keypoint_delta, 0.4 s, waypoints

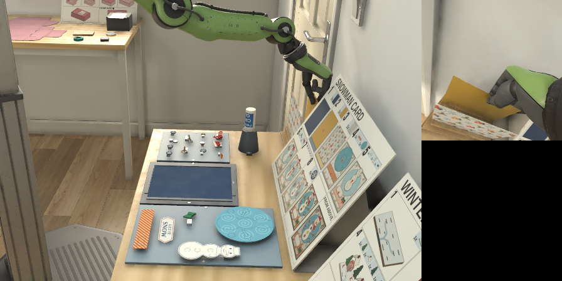R 299 496 1253, 5 100 -1, 99 -5 -13, 0, tips 15 42 124, 16 54 125, 6 44 65, -10 42 57. Base. Camera 645, 1 45 89, 100 -2 0

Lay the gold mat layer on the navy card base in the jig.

R500469500t501508497i501492497m500501498r500502498 B500500500
